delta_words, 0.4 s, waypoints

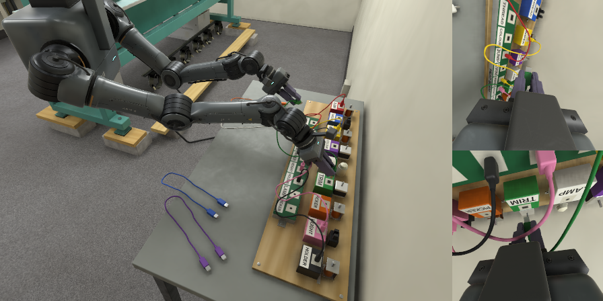R 329 626 560, 66 70 -27, 38 0 93, 15. L 258 546 842, 78 54 -32, 55 -83 -8, 15. Base. Camera 734, 0 69 72, 100 0 0

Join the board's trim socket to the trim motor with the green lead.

R down 22 tipaway 1 close 15 L right 0 close 15 B500500500
